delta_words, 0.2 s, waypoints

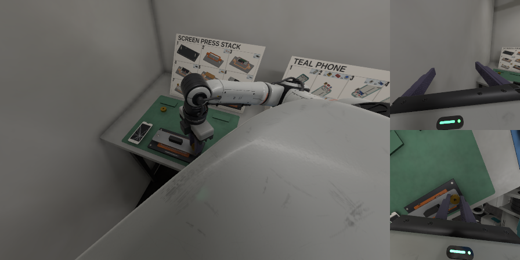R 1 458 274, 0 100 0, 50 0 -86, 28. L -480 80 -120, -31 11 94, 95 0 31, 128. Base. Head -42 52. Camera 507, 0 79 61, 100 0 0

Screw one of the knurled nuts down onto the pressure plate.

R right 0 tipaway 0 open 6 B500500500 E504499
